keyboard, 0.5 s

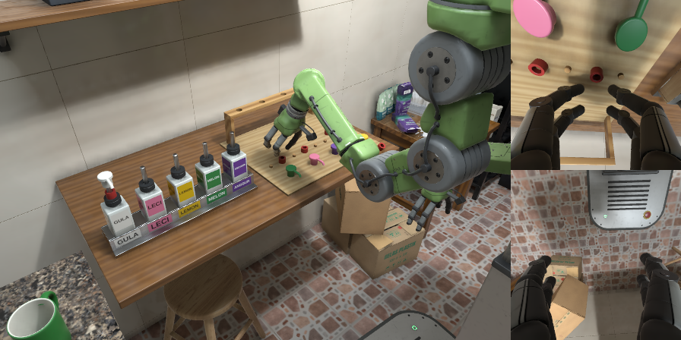R 552 872 929, 0 100 0, -85 0 -53, 126, tips 18 -74 147, 18 74 147, -18 74 147, -18 -74 147. L 52 612 985, -30 91 30, -72 0 -70, 34, tips 18 25 146, 18 -25 146, -18 -25 147, -18 25 146. Base. Camera 1584, -2 58 81, 100 3 0

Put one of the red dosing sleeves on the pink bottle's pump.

L> d1 f21 x1
